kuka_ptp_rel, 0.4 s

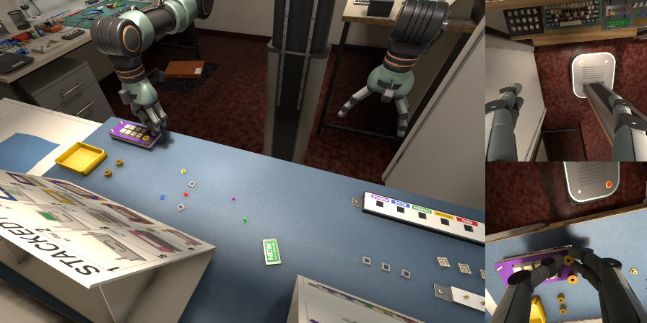R joints -7 9 104 9 -97 -79, 379 -279 48, 0 0 -100, 15 99 0, 6, tips 0 -12 145, 12 11 146, -12 12 146. L joints -46 12 132 9 -85 90, 173 263 62, -1 -1 -100, -13 -99 1, 126, tips 0 75 145, 12 -74 147, -12 -74 147. Torso joints 902. Base. Camera 757 152 471, -61 -27 -75, -37 93 -3

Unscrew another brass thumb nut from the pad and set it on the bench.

R: PTP_REL {A1 0.51, A2 -0.26, A3 -0.44, A4 -0.21, A5 -0.20, A6 -49.47}
R: GRIP(0.0)
L: PTP_REL {A1 -0.01, A2 0.07, A3 -0.01, A4 0.05, A5 0.03, A6 0.04}
